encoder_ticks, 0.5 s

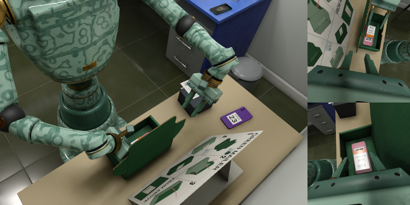R joints 39 21 -46 82 96 -81 -34, 470 -22 891, 0 69 -72, 100 0 -1, 62. L joints 53 28 -34 81 113 -118 -18, 536 171 1014, 1 -50 -87, -100 -1 0, 36. Torso joints 399. Base. Camera 820 -301 1761, -41 42 -81, 63 77 8
2488,2282,1525,2982,3146,1129,1660,62,2655,2371,1663,2967,3331,708,1848,36,399,0,0,2048

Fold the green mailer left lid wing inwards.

2562,2429,1545,3193,3290,1026,1845,36,2655,2372,1663,2967,3331,708,1848,36,399,0,0,2048
